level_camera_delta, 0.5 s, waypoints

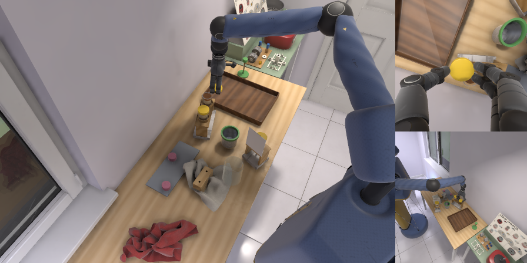R 92 1070 1124, 0 100 -1, -19 -1 -98, 49, tips 0 -36 176, 15 36 178, -15 35 178. Base. Camera 1294, 0 79 61, 100 0 0

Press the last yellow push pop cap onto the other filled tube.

R431487486500500501485t500507499i500494499m500495499 B500500500
